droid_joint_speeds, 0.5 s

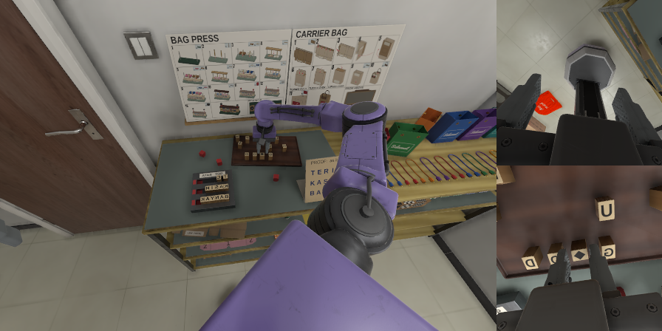R joints 96 78 63 83 -62 -82 73, 470 -533 66, 0 0 -100, -72 -70 0, 27. L joints 152 41 54 106 98 109 -165, 427 176 406, 0 0 -100, 0 -100 0, 94. Torso joints 782. Head -46 51. Camera 103 -55 692, 44 -45 -78, -72 -69 0

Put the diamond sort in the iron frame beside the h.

[-0.14, -0.04, 0.06, -0.05, -0.03, 0.10, -0.04, 0.71, 0.01, 0.00, 0.00, 0.00, 0.00, 0.01, -0.01, 0.00, -0.003, 0.00, 0.00]
